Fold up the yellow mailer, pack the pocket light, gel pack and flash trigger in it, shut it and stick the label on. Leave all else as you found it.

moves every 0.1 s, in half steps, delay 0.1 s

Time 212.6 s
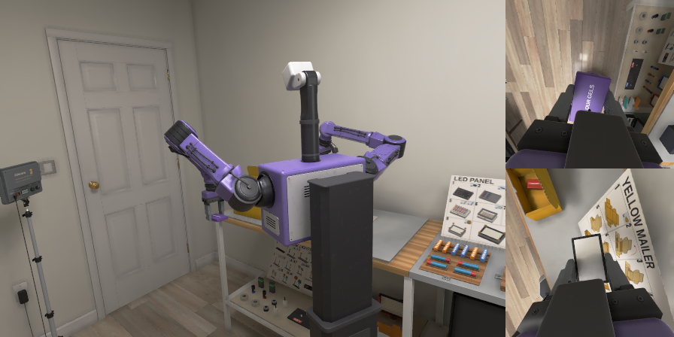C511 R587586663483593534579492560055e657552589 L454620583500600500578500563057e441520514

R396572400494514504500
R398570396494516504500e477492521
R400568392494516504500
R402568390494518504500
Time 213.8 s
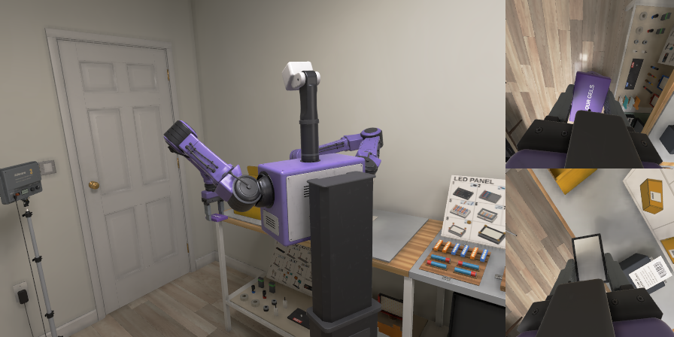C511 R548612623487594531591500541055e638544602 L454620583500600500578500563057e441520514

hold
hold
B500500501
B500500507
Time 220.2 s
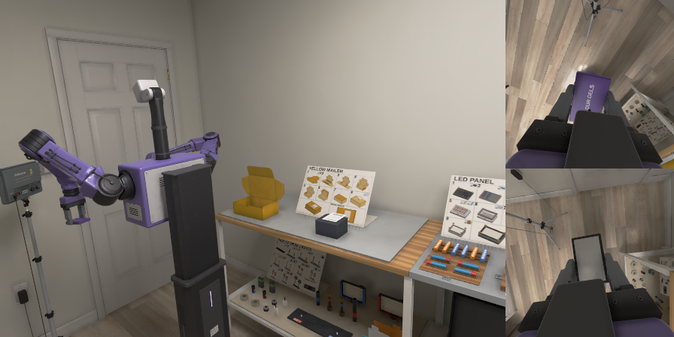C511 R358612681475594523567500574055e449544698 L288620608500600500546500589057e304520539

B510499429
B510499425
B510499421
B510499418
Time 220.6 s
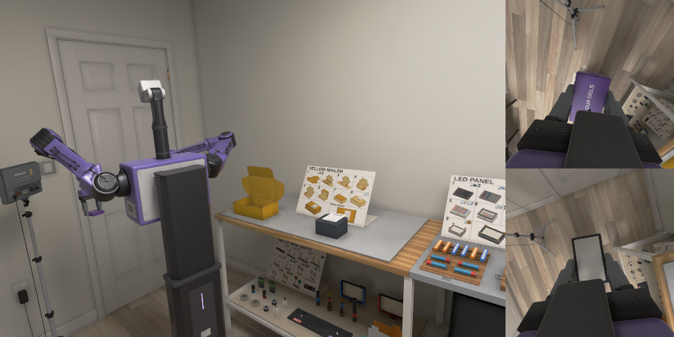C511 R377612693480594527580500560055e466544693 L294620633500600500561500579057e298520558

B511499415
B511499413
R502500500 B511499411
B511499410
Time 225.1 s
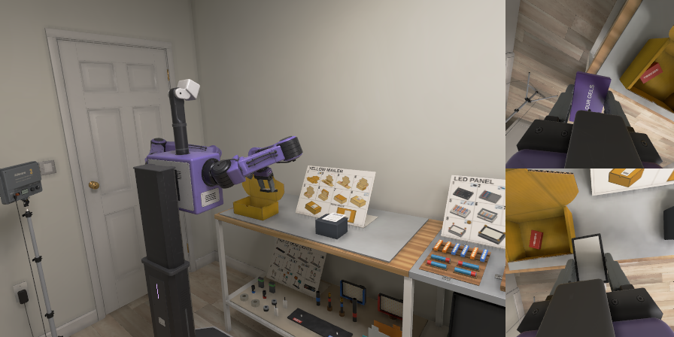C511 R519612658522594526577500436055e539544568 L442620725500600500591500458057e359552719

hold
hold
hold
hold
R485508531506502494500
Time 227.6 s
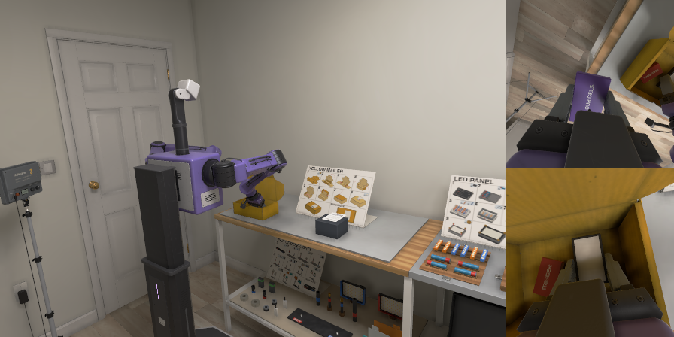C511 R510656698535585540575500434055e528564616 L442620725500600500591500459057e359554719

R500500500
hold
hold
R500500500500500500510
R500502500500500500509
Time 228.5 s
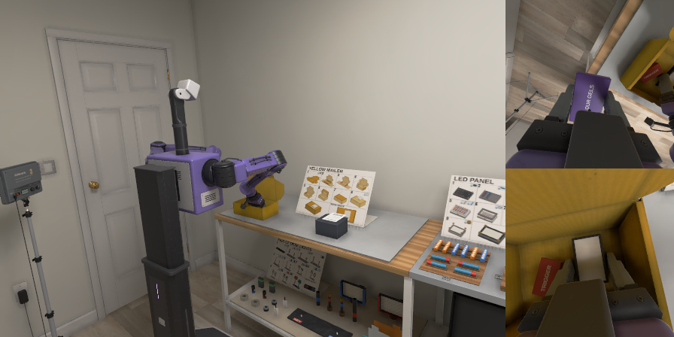C511 R510656698535585540575500434064e528564616 L442620725500600500591500459057e359554719

R479426475e511454480
R471400467e513438471
R470382457e514428461
R478374455496500500500e512422455
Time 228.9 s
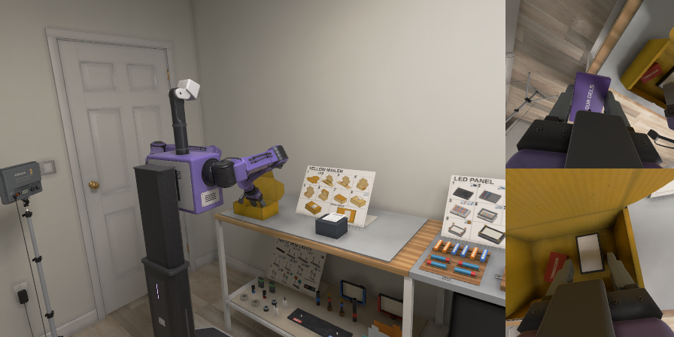C511 R506643694535585540575500434064e530555612 L442620725500600500591500459057e359553719

R498374458480490501500e510420450
R517376463460478504497e504430456 L506500498500502500500
R535384471446462506500e506448458 L537500482502508498500
R547392476442452510500e508468462 L575502463504516496500
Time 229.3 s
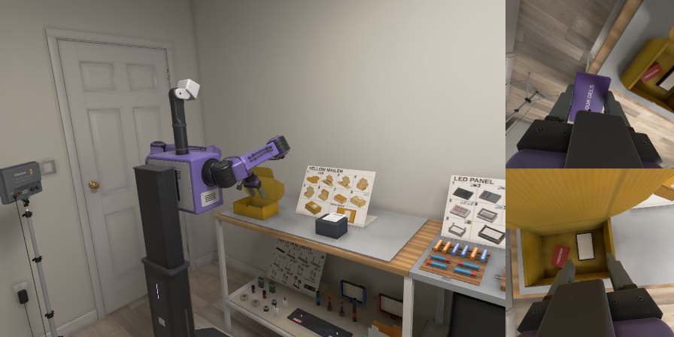C511 R507626688532589532579493439061e531546606 L442620724500600500591500458057e359553719

R557406484449442514500e513488465 L604506448508524496500
R568420487457434518497e517504467 L618508439508526494500
R572436493469428521500e521520471 L622506437508526494500
R574450497479424523500e523532473 L622506437508526494500
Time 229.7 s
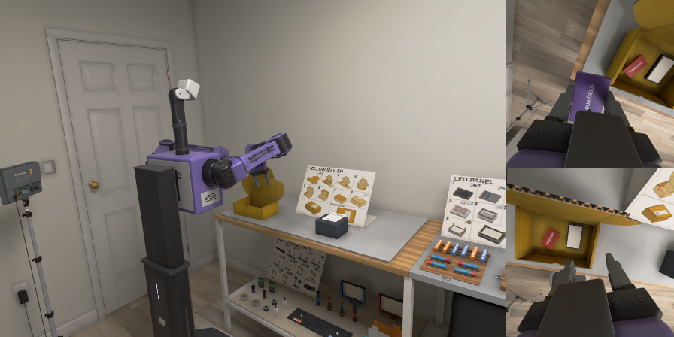C511 R515611685518597515594487470058e533543600 L457621717502600503585500448057e371552721

R574464501489422522500e523540477 L622506437508524494500
R574476505497422520495e519542483 L622506437508524494500
R574488507505420520500e519550483 L622508435506520496500
R572496509511420518500 L622510435506516496500
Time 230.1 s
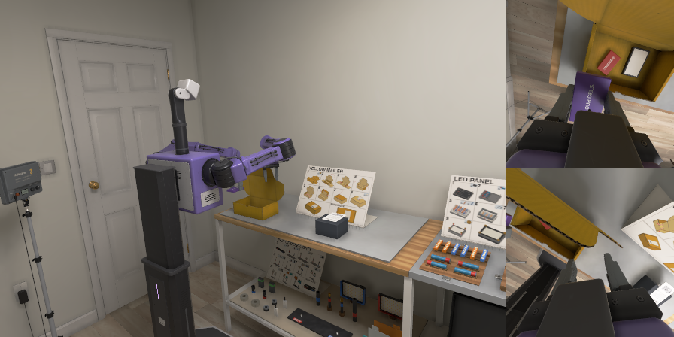C511 R527605685501599512599498512053e537548596 L476622707505600507578500437057e390551719

R570504507519420515500 L622512437504512496500
R570510505524422511497 L622518439e614520449
R570514501530422509500 L616532445500500498500e612536443
R566518497532428505500 L606552458498496498500
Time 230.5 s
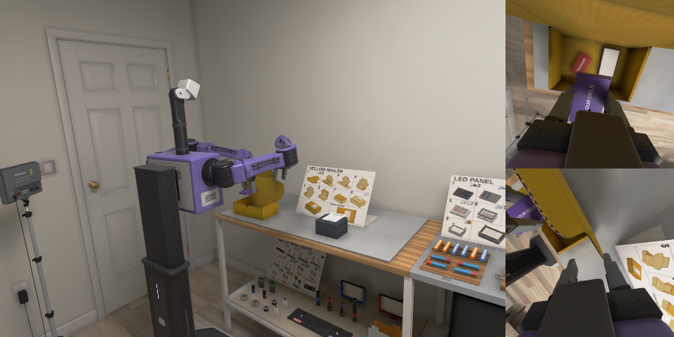C511 R538605687485597518585503553050e539556593 L495624697507599508574501432057e409553713

R550514496526448503500 L577580483
R528510497516470499500 L548604506500498498500
L523622519e529572483
L511626522e517576485
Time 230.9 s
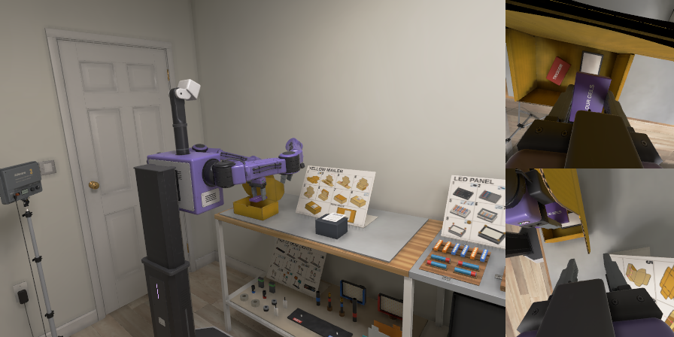C511 R546608686477594526567495574050e541563590 L508639694506600507575500434057e424563704

L507604518e512566488
L507576514
L506546508
L504526506
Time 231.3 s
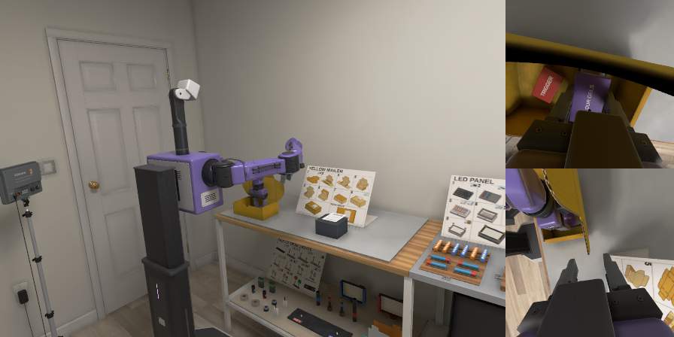C511 R546608686478594526566495575050e541563590 L509652697507599507575500434057e425571703

L502512504
hold
hold
hold
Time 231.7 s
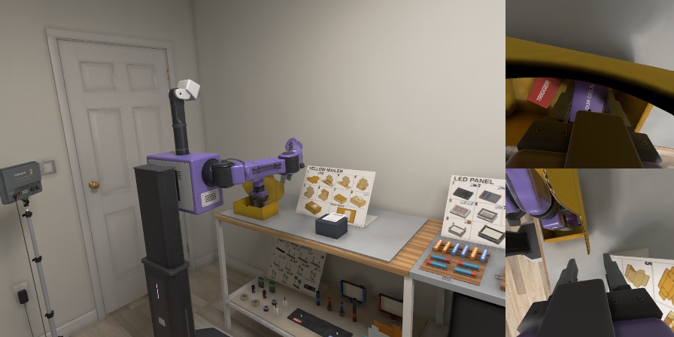C511 R546608686478594526566495575050e541563590 L509655697507599508575500434057e426573702

hold
hold
L498500500
L496500500
hold
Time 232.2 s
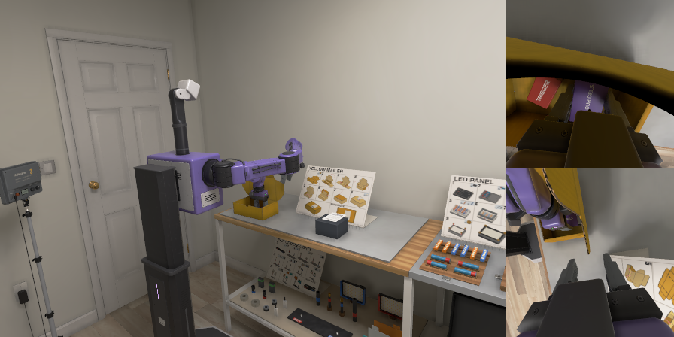C511 R546608686478594526566495575050e541563590 L509655697507599508575500434057e426573702

hold
hold
L500500500500500500510
L500502500
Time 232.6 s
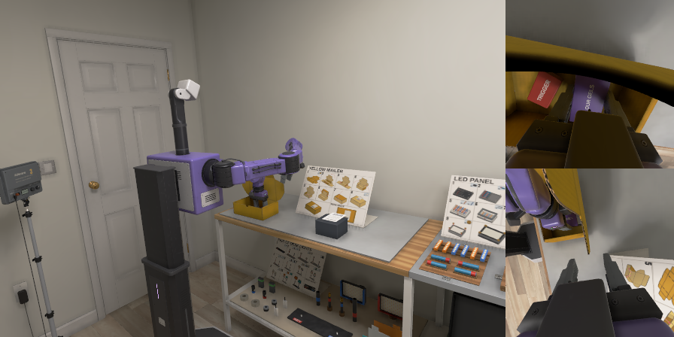C511 R546608686478594526566495575050e541563590 L509655697507599508575500434057e426573702

hold
L498496498
L496462496
L494424492e489456514
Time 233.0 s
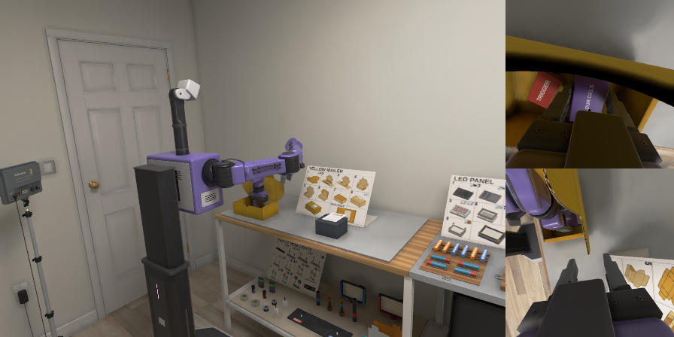C511 R546608686478594526566495575050e541563590 L509655697507599508575500434067e426573702

L487390486e481434519
L481374477500504498494e475430523
L485364475504520490500e461424528
L493360476505538482492e449434532
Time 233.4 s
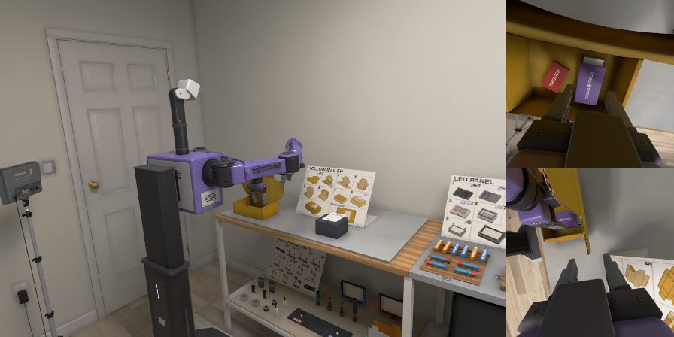C511 R546608686478594526566495575050e541563590 L507638695508599508574499433061e423565705

L499352482507552478500e445440530
L501348486507558480493e449446524
L504340492505558486500e461448514
L506338498504556492491e480448501
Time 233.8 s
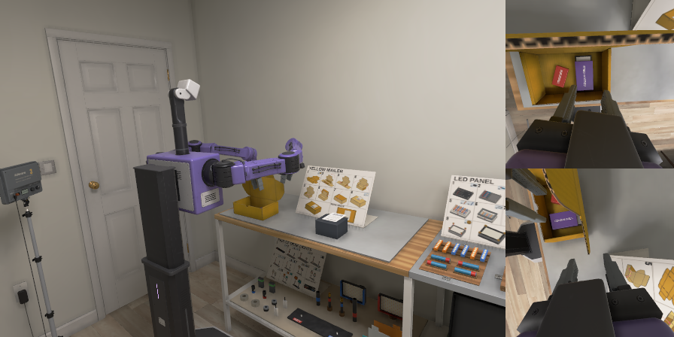C511 R546608686478594526566495575050e541563590 L507615692521597508554495416048e415555710

L510340508502556502500e498454488
L517348519502558508490e521456473
L527368531506564510500e539466462
L538390541512572508490e550480456
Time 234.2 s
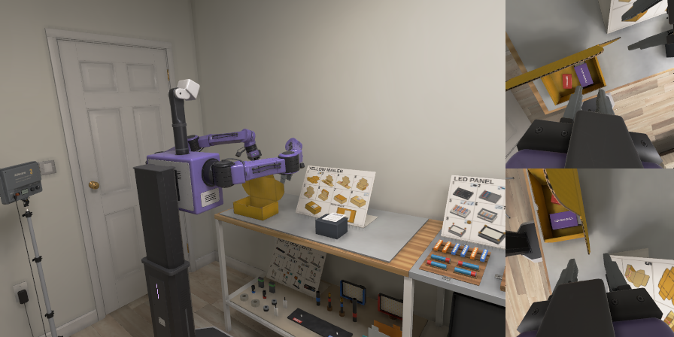C511 R546608686478594526566495575050e541562590 L508590693523597502525496403029e413547709

L546424548518578503500e554494456
L550452552524582497491e551510464
L550482554528584493500e541520474
L546504556532584491490e531528485
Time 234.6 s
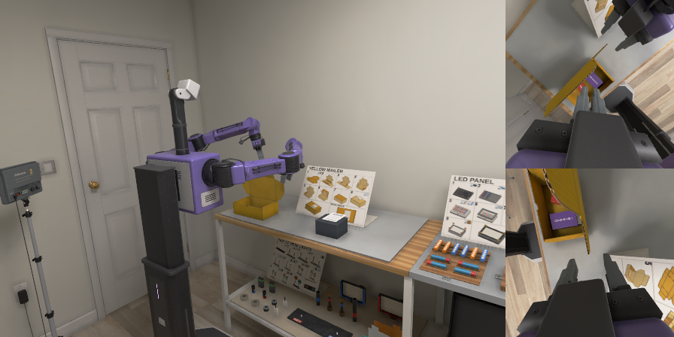C511 R546608686478594526566495575050e541563590 L515578701522598502483506402010e421545702

L540526558534584491500e522534495
L532536557532580493500e512538502
L522532543524558495500
hold
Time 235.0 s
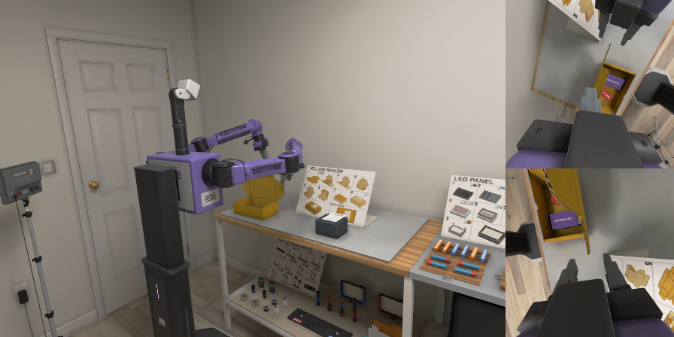C511 R546608686478594526566495575050e541563590 L522581709528596506442522421000e425550700

hold
hold
hold
hold
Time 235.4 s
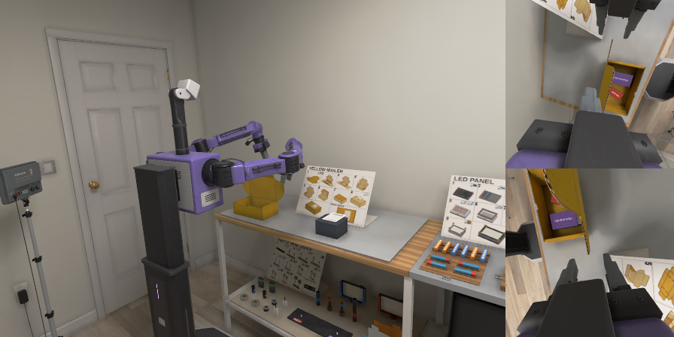C511 R546608686478594526566495575050e541563590 L523583711529595508436526428000e426552700

R492532508
R485562517502500500496e498530510 L500502498e502500500
R481574519e496536512 L500510498e496508504
R485562519502500500491 L500518500
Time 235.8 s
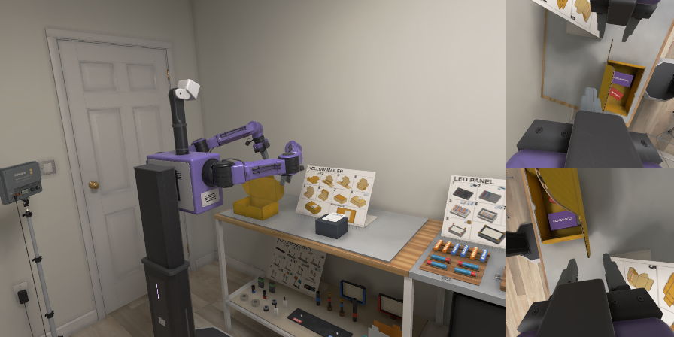C511 R544613687478594526566495575046e541564590 L523583711529595508436526428000e426552700

R490536510 L500526502
R494518504500500500486 L500530502
L500532502
R498502500500500500483 L500532500
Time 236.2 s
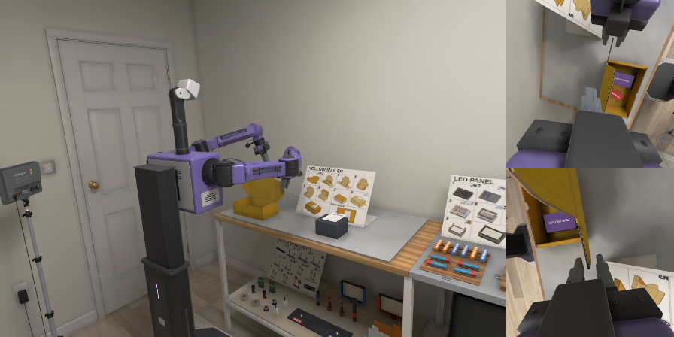C511 R543619689478594527566494575025e540568592 L523587711529595508436526428000e425554701

L502530500
R500500500500500500495 L498530498
L481524479
L462522457e457510536
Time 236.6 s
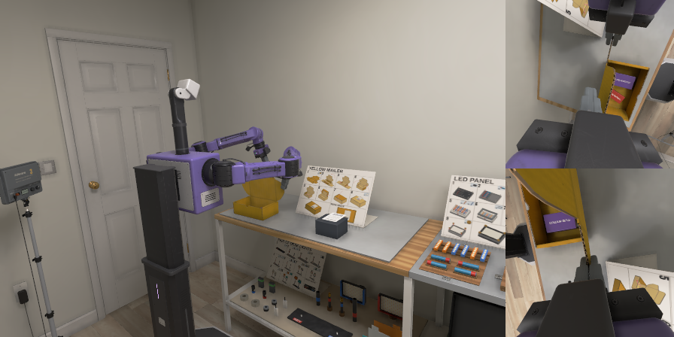C511 R543619689478594527566494575006e540568592 L523592711529595508436526428000e425556702

R500500500 L448522442e450510542
L445532438e451514538
L450548444502500498500e451522536
L458568452506500496500e455530532
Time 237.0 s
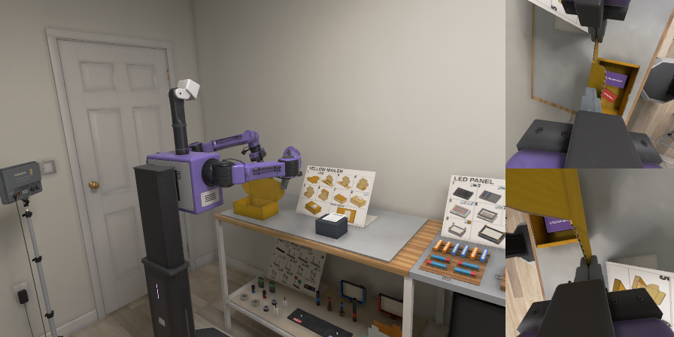C511 R543619689478594527566494575006e540568592 L515595703530595509436527428000e418557708

L471582467514500489500e461534528
L483590483519500485500e469538521
L498582498525500481500e479540515
L510570512527500481500e486540511
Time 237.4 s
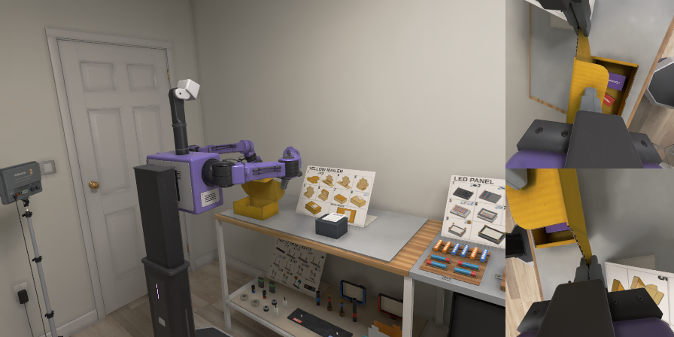C511 R543619689478594528566493575006e541568591 L511607698536592516439537430000e412562713

L519554519525500481500
L517542517521500483500
L498524496510500492500
L473506467498500502500
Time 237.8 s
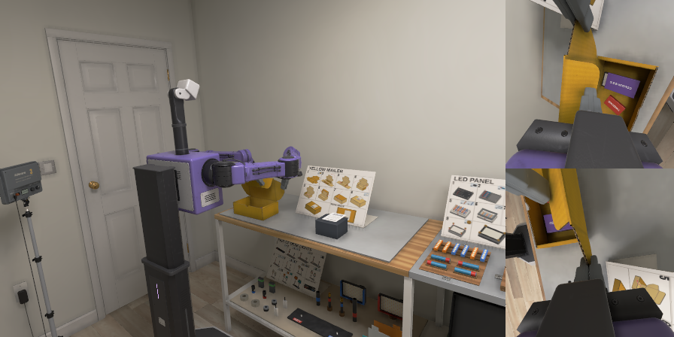C511 R543619689478594527566494575006e540568592 L513615700546584528443552436000e410567714

Re500502500 L445484438486500513500e482480509
L431470421479500517500e480472509
L443474436481500515500
L466482461
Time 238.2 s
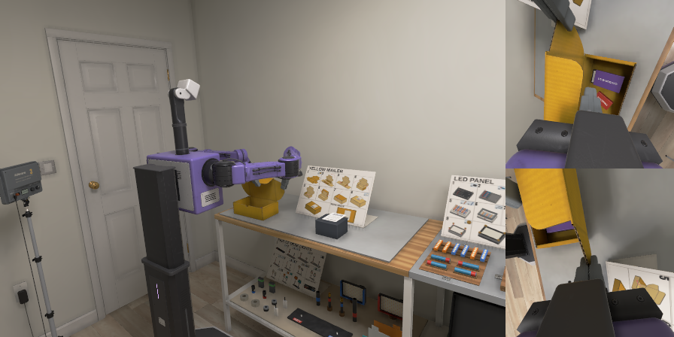C511 R543619689478594527566495575006e540568592 L505613691541588523441545433000e407565715

hold
hold
hold
hold
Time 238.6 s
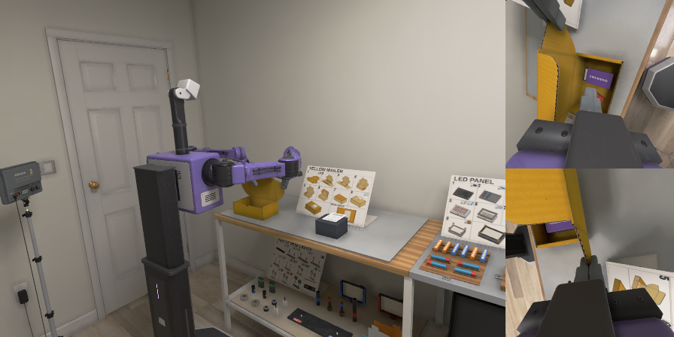C511 R543619689478594527566495575006e540568592 L502612688539590520440541432000e406563716

hold
hold
R502502498
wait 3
L477460525498506500510
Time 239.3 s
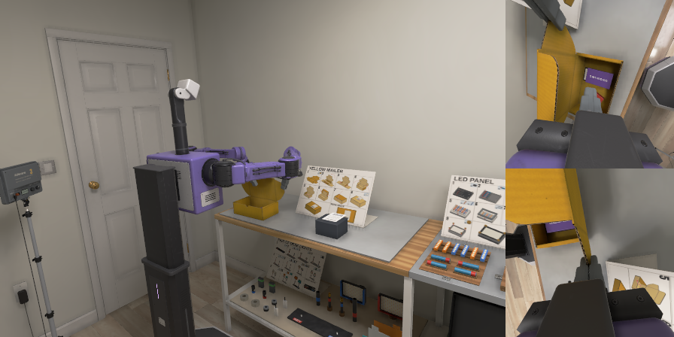C511 R543619689478594527566494575006e540568592 L502611688539590520440541432000e406563716

L454422550496512498515e431478525
L435394581488512498500e401474532
L428396599482510501513e399484528
L435416619472504505500e417490519
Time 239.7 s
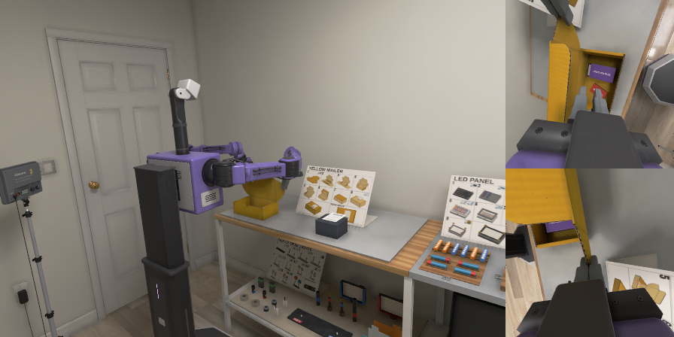C511 R543619689477594527566495575006e540568592 L497603694540590516437540434015e398560719

L445440632468500509511e436498513
L460472646466500511500e462508508
L468498651468500511507e486518505
L470534649470502511500
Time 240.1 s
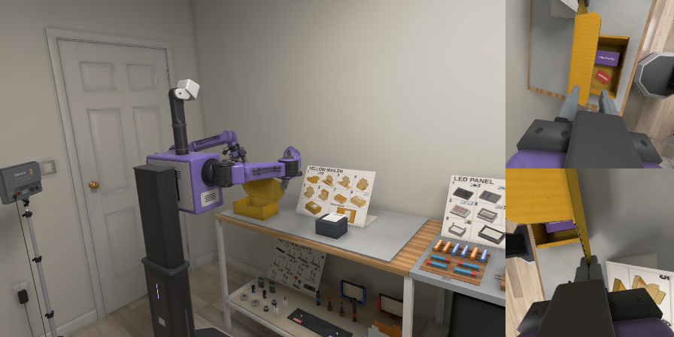C511 R543619689478594527566494575006e540568592 L488591714537593501435527429039e387560721

L466564641474502509504
L459596624478500509500
L456608604480496507500e502550502
L465588569486496507500
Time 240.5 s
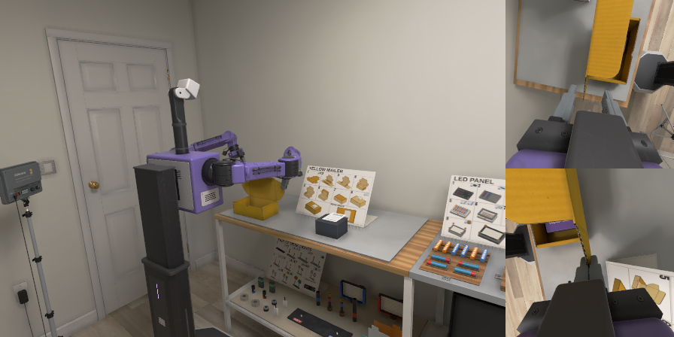C511 R543619689478594527566495575006e540568592 L483599736531594486433512427050e387564722

hold
hold
L498506502
hold
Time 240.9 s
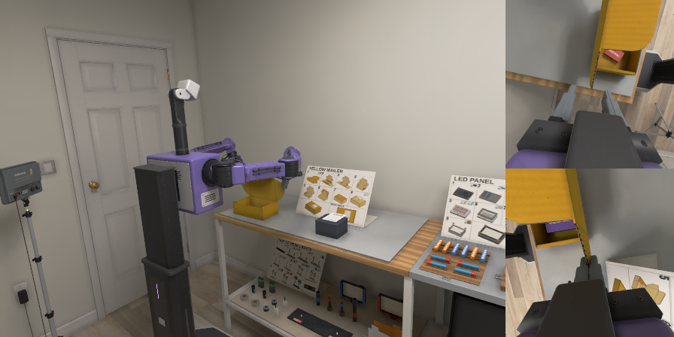C511 R543619689478594526566495575006e540569592 L479610745529594481433505426050e387569722

hold
hold
L506524494502498498500
L512544488502498498494
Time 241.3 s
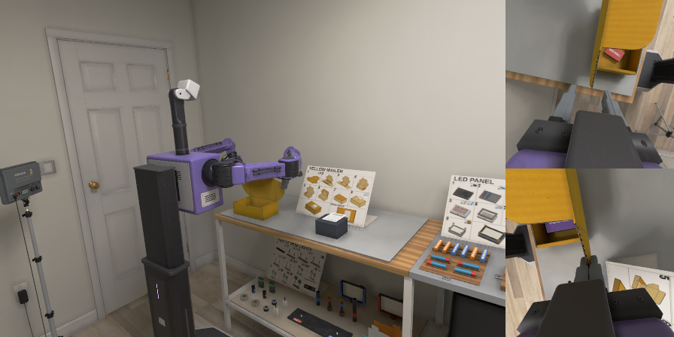C511 R543619689478594527566494575006e540569592 L478610745529594481434506425050e387569722

L515558485502498498500
L514550489502500498492
L510534494
L506518496500500500482
